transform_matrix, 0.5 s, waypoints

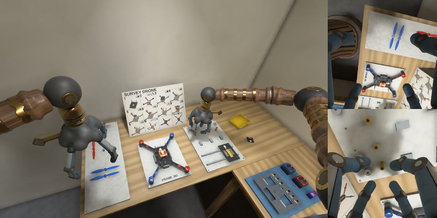R 659 -302 74, 0 0 -100, -50 86 0, 61, tips 0 -45 179, 34 0 179, 0 35 179, -34 0 179. L 495 292 320, 0 0 -100, 54 84 0, 150, tips 0 85 179, 85 0 179, 0 -85 179, -85 0 179. Base. Camera 116 170 852, 68 -28 -68, -33 -94 6
right matrix: -0.864 -0.503 -0.002 0.659 -0.504 0.864 0.001 -0.302 0.001 0.002 -1.000 0.074; gripper: 0.061; thumb: 0.000 -0.045 0.179; index: 0.034 0.000 0.179; middle: 0.000 0.035 0.179; ring: -0.034 0.000 0.179
left matrix: -0.841 0.541 -0.002 0.495 0.541 0.841 0.004 0.292 0.004 0.002 -1.000 0.320; gripper: 0.150; thumb: 0.000 0.085 0.179; index: 0.085 0.000 0.179; middle: 0.000 -0.085 0.179; ring: -0.085 0.000 0.179
base: 0.000 0.000 0.000

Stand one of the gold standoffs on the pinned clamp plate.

right matrix: -0.864 -0.503 -0.002 0.659 -0.503 0.864 0.001 -0.302 0.001 0.002 -1.000 0.054; gripper: 0.030; thumb: 0.000 -0.027 0.179; index: 0.023 0.000 0.178; middle: 0.000 0.023 0.179; ring: -0.023 0.000 0.179
